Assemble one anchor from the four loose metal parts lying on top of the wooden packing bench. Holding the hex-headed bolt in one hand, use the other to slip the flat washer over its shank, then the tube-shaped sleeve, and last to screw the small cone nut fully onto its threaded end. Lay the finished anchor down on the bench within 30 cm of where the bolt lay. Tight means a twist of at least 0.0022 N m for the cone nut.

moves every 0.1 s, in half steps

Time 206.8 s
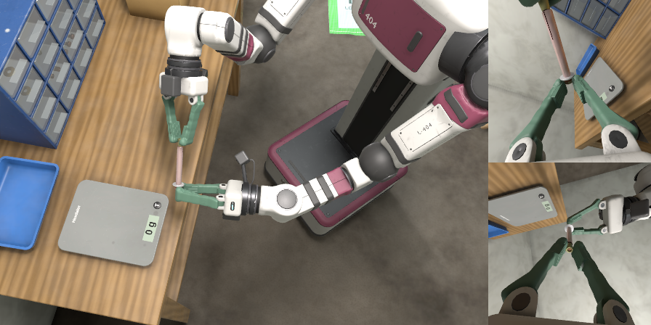C568 R473691337493564423576453454010e512701405 L471708318400500510506576564011e579713337

R500500500493574412500
R500500500493574412500
R500500500493574412500
R500500500493574412500
R500500500491576412500
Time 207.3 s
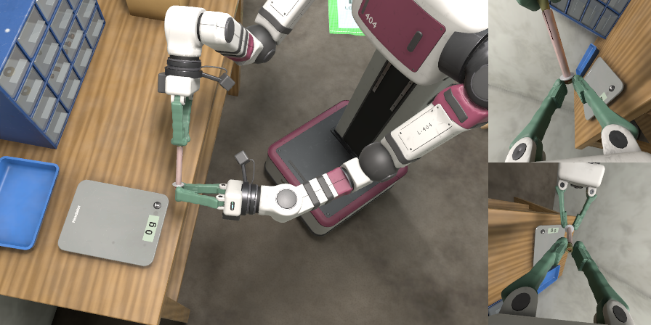C568 R473691337493564424475425439010e512700404 L471708318400500510507577564011e579713337

R500500500491576410500
R500500500493572412500
R500500502493562426500
R500500502495550440500
R502500500498532462500
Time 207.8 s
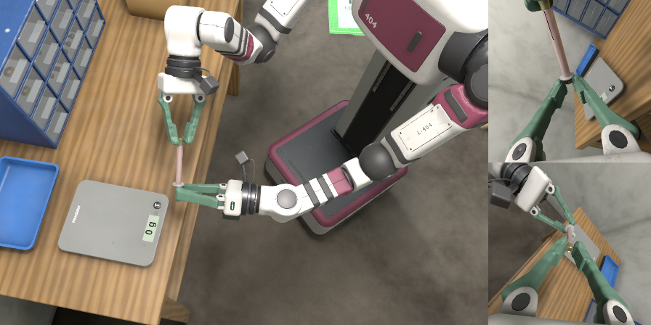C568 R473691337493564424409465479010e512700404 L471708318401500510507577564011e579713337

R500500500498514484510
R500500500500504494500
hold
hold
hold
hold
